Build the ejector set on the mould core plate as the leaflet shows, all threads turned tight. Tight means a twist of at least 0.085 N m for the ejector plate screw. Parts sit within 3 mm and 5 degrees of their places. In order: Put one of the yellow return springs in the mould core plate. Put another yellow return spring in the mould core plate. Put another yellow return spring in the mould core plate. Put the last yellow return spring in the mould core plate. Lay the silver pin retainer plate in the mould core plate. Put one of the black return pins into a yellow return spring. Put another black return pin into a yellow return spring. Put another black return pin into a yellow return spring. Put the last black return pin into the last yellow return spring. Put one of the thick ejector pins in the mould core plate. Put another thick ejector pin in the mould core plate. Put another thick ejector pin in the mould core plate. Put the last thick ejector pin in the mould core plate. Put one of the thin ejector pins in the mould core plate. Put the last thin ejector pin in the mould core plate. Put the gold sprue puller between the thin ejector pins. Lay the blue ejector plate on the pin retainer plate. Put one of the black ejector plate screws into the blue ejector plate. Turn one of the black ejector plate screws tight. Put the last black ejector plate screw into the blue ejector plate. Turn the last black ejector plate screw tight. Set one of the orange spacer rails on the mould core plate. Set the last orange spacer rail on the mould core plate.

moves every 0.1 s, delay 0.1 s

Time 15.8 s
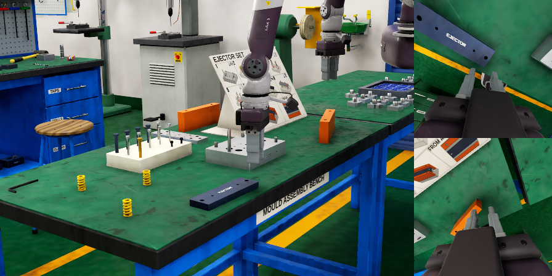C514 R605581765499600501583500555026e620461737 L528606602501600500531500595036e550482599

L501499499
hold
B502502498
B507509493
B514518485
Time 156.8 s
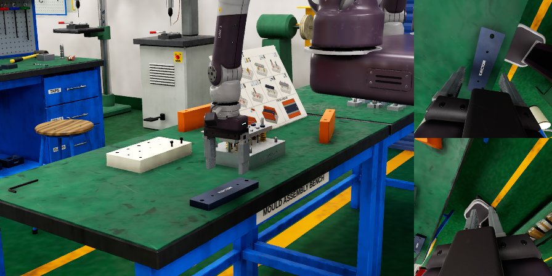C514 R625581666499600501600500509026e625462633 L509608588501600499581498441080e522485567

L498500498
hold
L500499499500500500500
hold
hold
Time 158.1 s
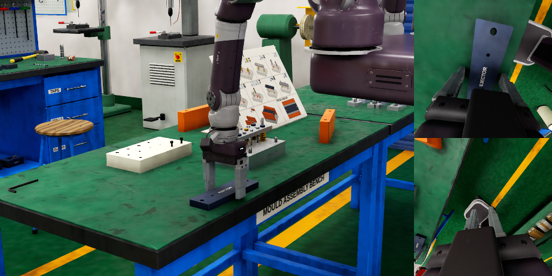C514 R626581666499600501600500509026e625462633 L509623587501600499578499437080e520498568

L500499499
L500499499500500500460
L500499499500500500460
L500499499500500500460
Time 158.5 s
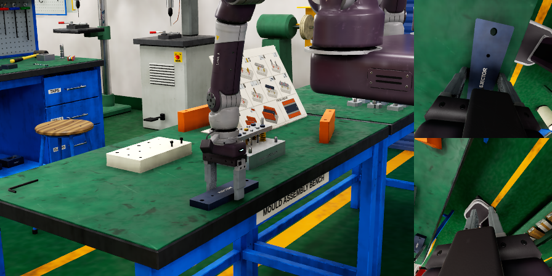C514 R626581666499600501600501509026e625462633 L509623587501600499578499437059e520499568

L500499499500500500490
L500499499500500500490
L500499499500500500490
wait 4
L501487499
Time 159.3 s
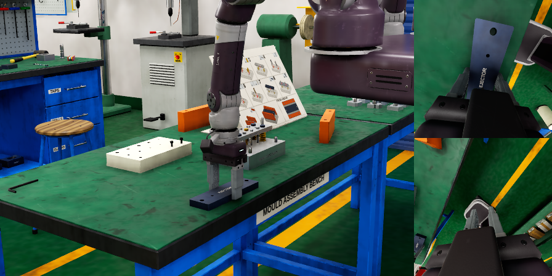C514 R626581666499600501600500509026e625462633 L509623587501600499578499437058e520499568

L503476501
L512471508
L525469513500499501500
L536470519
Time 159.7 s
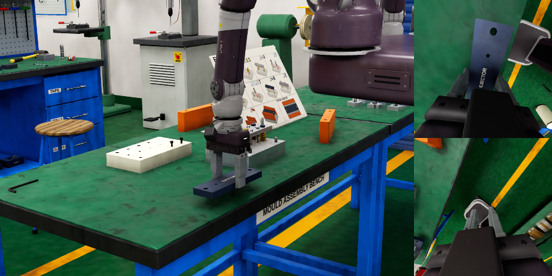C514 R625581666500600501600500509026e625462633 L513615589501600499578499438058e522493569

L541472523501499500500
L543474524
L543473525500499499500
L543473525
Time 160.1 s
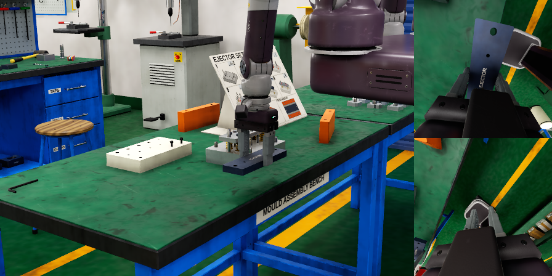C514 R626581667499600501600500509026e625462633 L530605599500600499579499439058e536483573

L543472525501499500500
L543473524
L542473524
L534478519501499499500
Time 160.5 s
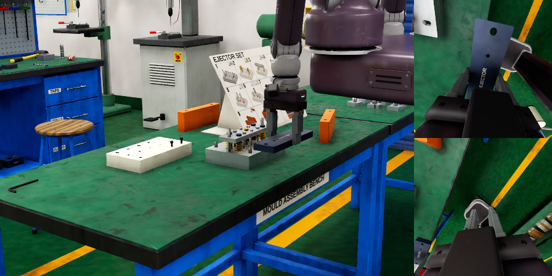C514 R626581666499600501600500509026e625462633 L548595609499600498580499441058e550477575

L523483513
L512489507
hold
hold
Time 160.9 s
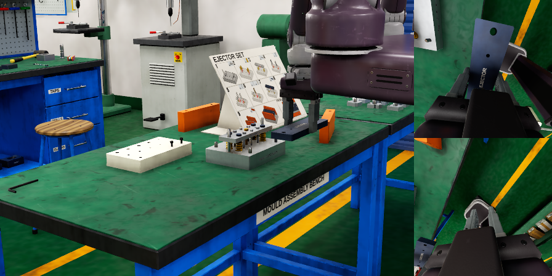C514 R626581666499600501600500509026e625462633 L557591614500600499581499441058e557475575

hold
hold
B506498500
B517496500
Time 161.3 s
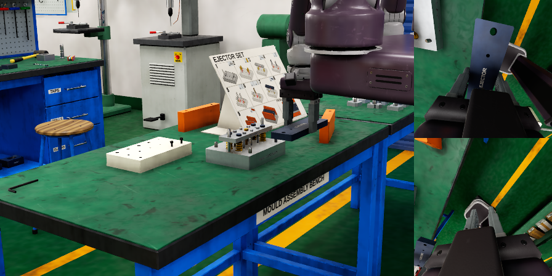C514 R626581666499600501600501509026e625462633 L557591615500600499581499441058e557475575

B528493500
L497497503 B538491500
B547489500
B554487499
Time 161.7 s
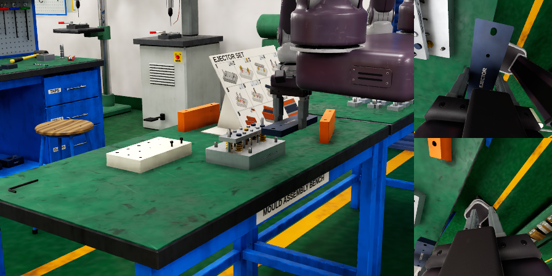C514 R619581678499600501600501509026e619462643 L550590626500600499581499441058e551475585

B558486499
B559486500
B558486500
B555486500
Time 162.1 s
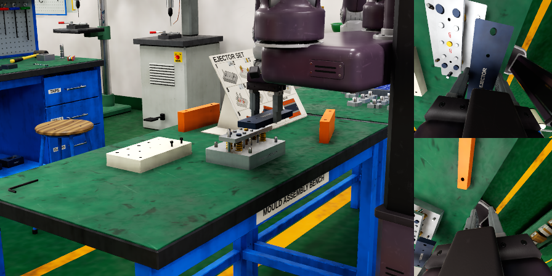C514 R605581701499600501600500509026e607462664 L537591649500600499581499441058e538475607

B548488500
B540491500
B530493499
B519495499
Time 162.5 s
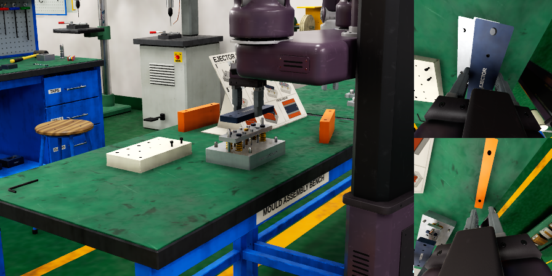C514 R595581718500600501600500509026e596461683 L527591667500600499581499441058e528475625

hold
hold
hold
hold
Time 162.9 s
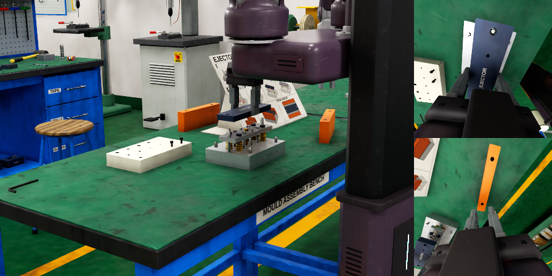C514 R594581720499600501600501508026e594461687 L526590669500600499581499441058e525475630

hold
hold
hold
hold
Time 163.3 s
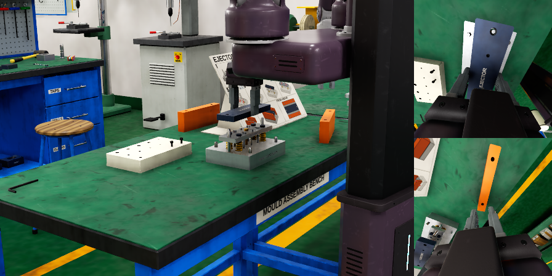C514 R594581721500600501600500508026e593462687 L525591669500600499581499441058e525475630

hold
hold
L501501498
L502507498
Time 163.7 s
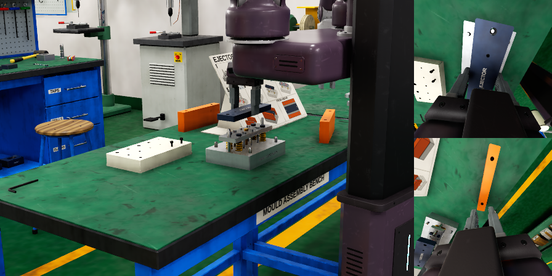C514 R594581720499600501600501508026e594462687 L526591669500600499581499441058e525475630

L502504498
hold
hold
hold
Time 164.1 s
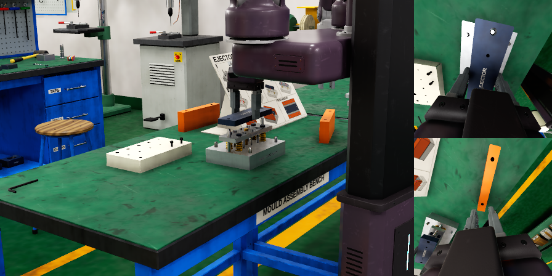C514 R594581721499600501600500508026e593462687 L526594669500600499581499441058e526478630

hold
hold
L501500499
L501504498
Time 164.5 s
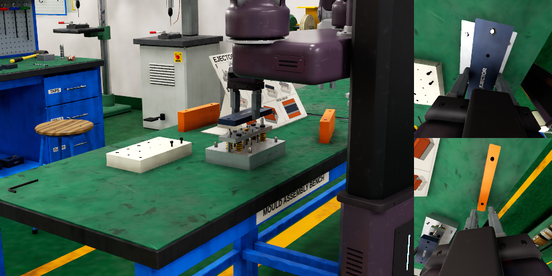C514 R594581721499600501600500508026e593462687 L526594669500600499581499441058e526478630

L501505498
L500503499
L500503498
L500504499
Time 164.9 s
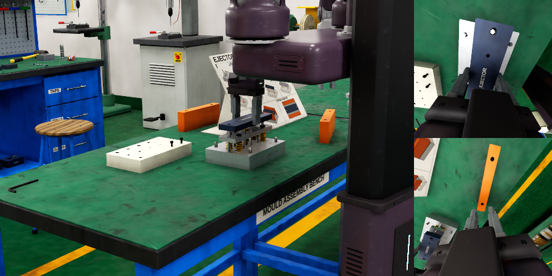C514 R594581721499600501600500508026e593462687 L526598669500600499581499441058e526481631

L500507498
L500508498
L500503498
L500497499501500500500
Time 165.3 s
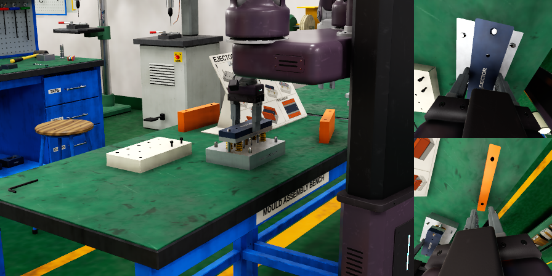C514 R594581721499600501600500508026e593462687 L526603669500600499581499441058e526485632

hold
hold
L500500499501500500514
hold
L500501497
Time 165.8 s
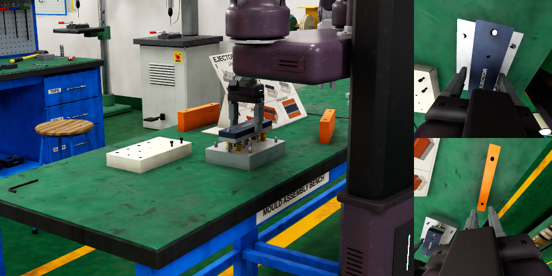C514 R594581720499600501600501508026e593462687 L526603669500600500581500441072e526485633

hold
L500492498
L500478498
L498469499
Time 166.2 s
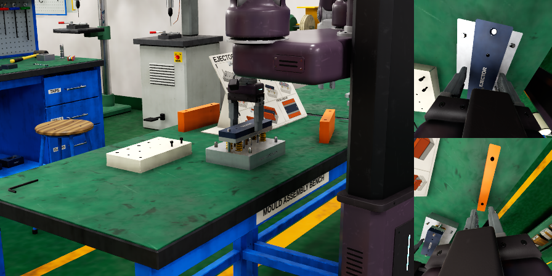C514 R594581721499600501600500508026e593462687 L526600669500600500581500441072e526484632

L493468499
L484478501499494500460
L474493505499482500460
L464507507499473500466
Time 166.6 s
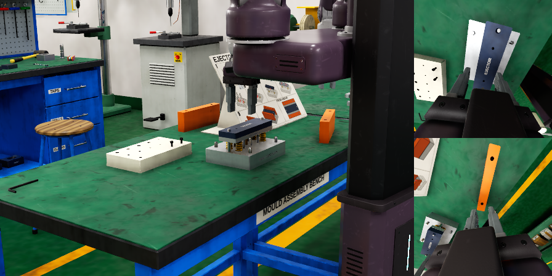C514 R594581720499600501600501508026e593462687 L522590670500600500585500447042e523475630

L455514509500470500500
L450516511500469500500
L449517510500468501500
L449517510501468501500
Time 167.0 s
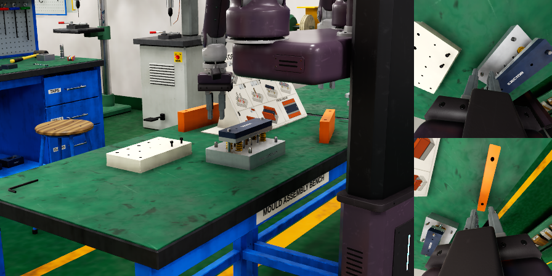C514 R594581721499600501600500508026e593462687 L502596675501600499599499489023e512483632

L450517510501468501500
L455515509501472501500
L465512506501479501500
L478507503501487501500
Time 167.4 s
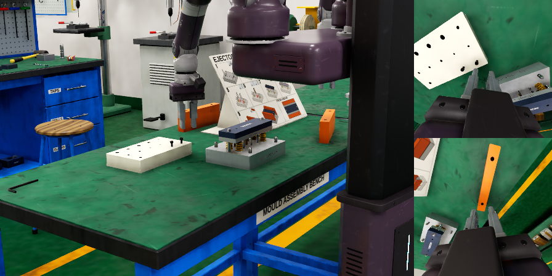C514 R594581721499600501600500508026e594462687 L482603679501600499595499532023e500496632

L491502501501494501500
hold
hold
hold
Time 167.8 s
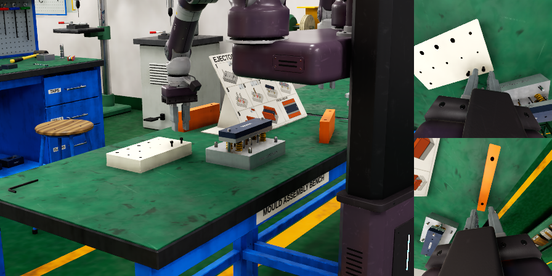C514 R594581720499600501600501508026e594462687 L479604680500600500592500540023e497500632

L501507499
L501515499
L501516498
L501512499
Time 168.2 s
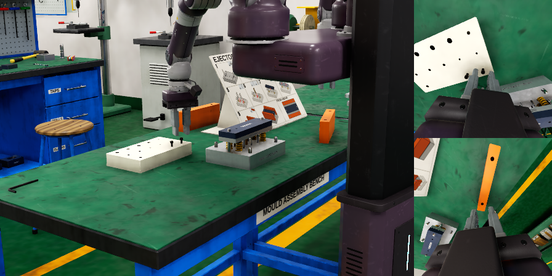C514 R594581721499600501600500508026e594462687 L479609680500600499592500540023e497503632

L501506499
hold
hold
L500499498500500500477
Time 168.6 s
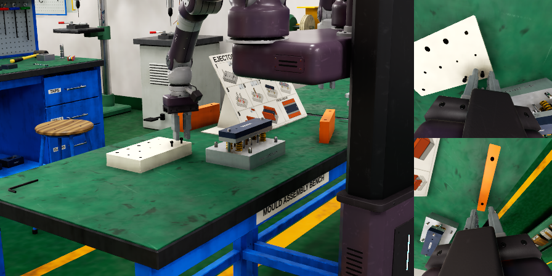C514 R594581721499600501600501508026e594462687 L479611680500600500592500540023e497506632

hold
hold
L500499499
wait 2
L500487498
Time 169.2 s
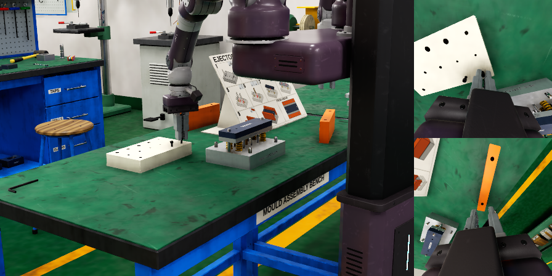C514 R594581721499600501600500508026e594462687 L479611680500600499592500540009e497507632

L502476498500499500500
L507476499500492500500
L514483498500484500500
L521486498500474500500
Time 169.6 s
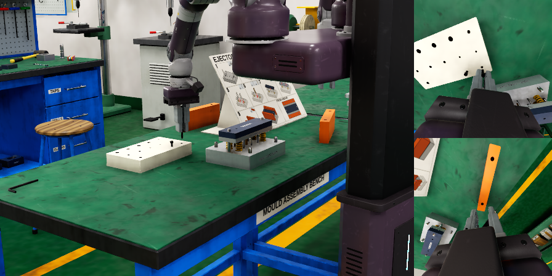C514 R594581720499600501600500508026e594462687 L481605680500600500590500545009e498499632

L528488498500467500500
L531488498500464500500
L531488498500464499500
L531488498500464499500
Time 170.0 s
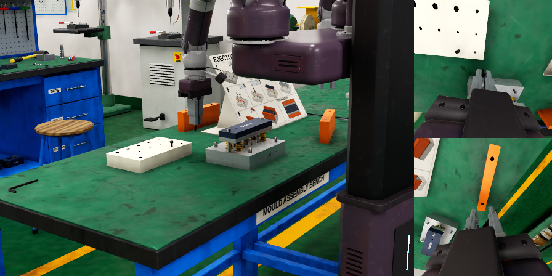C514 R594581721499600501600500508026e594462687 L492599680499600500561501579009e505491633

L531489498500463499500
L531488498500463499500
L531487498500464499500
L531488498500464500500
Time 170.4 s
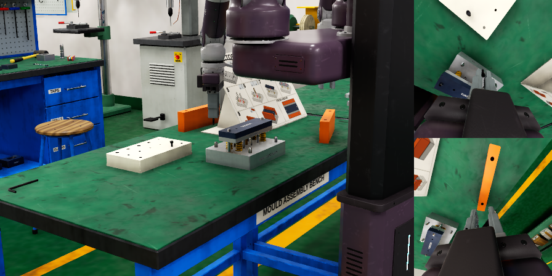C514 R594581720499600501600500508026e593462687 L505595679500600499510501599009e513485633

L531489497500463500500
L531488498500463499500
L531488498500464499500
L531488498500464500500
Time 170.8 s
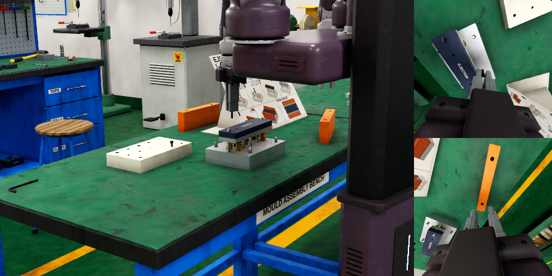C514 R594581721499600501600500508026e593462687 L518590679500600499457501590009e521480632

L529489498500464500500
L524492498500469499500
L517496498500476499500
L510505498500487500500
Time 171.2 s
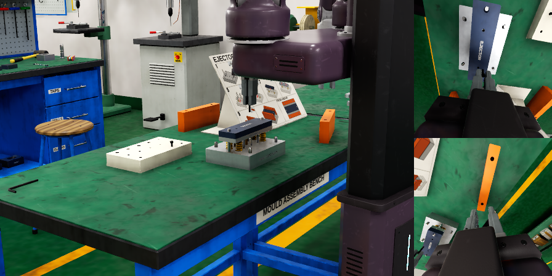C514 R594581720499600501600501508026e593462687 L531586679500600499418500557009e528477632

L505512499
L502510499
L501503499501500500500
hold
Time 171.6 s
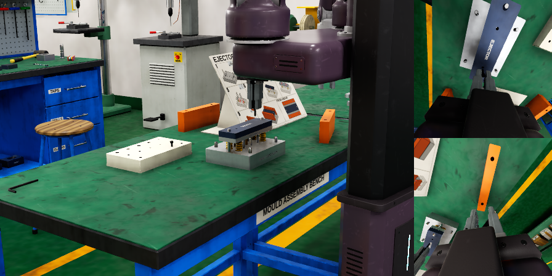C514 R594581721499600501600500508026e593462687 L534589679500600499412500547009e530480632

hold
L500499498
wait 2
L499499498
hold
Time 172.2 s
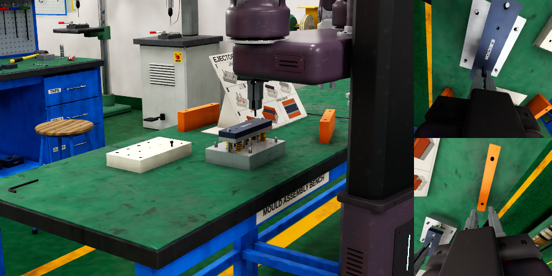C514 R594581721499600501600500508026e593462687 L534589679500600499412500547009e530480632

hold
hold
L500505500
L500510500
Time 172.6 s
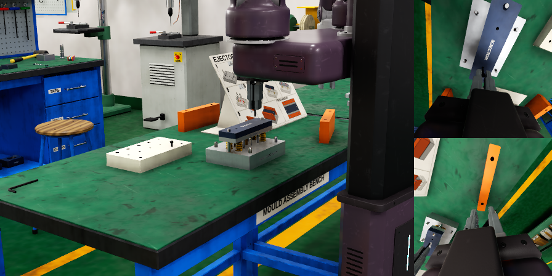C514 R594581720499600501600500508026e593462687 L534589679500600499412500547009e530480632

L500510500
L500508499
L500507499
L500507499
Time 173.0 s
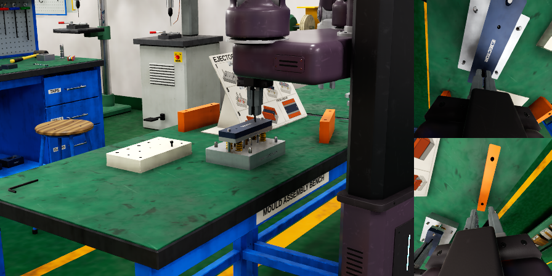C514 R594581721499600501600500508026e593462687 L534594679500600499412500547009e530484633

L500508499
L500508498
L500504498
hold
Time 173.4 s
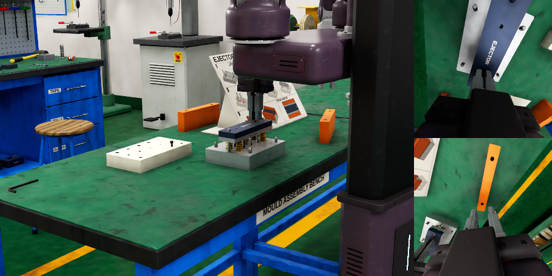C514 R594581720499600501600501508026e593462687 L534597679500600499412500547009e530487634

hold
L500500499500524500500
L500500499500548500500
L500500500500557500500
L500500499500558499500
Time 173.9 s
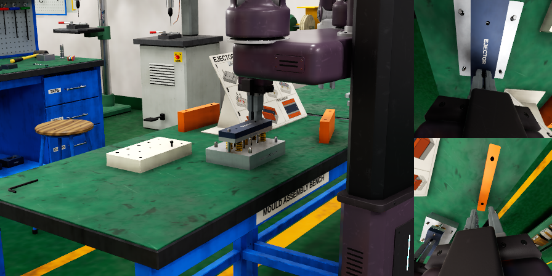C514 R594581720499600501600500508026e593462687 L534598679500600499433501574009e530487634

L500500499500558499500
L500500499501558500500
L501500499501558500500
L501500499500558500500
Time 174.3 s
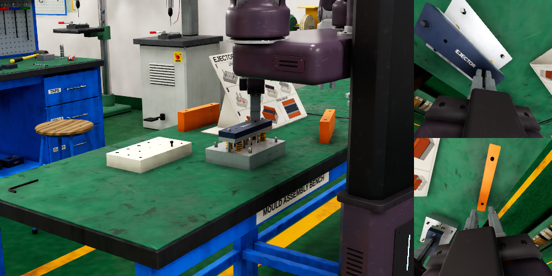C514 R594581720499600501600500508026e593462687 L534598679500600499513501599009e530487634

L501500499500557500500
L501500498500558500500
L501500498500558500500
L501501498500558500500
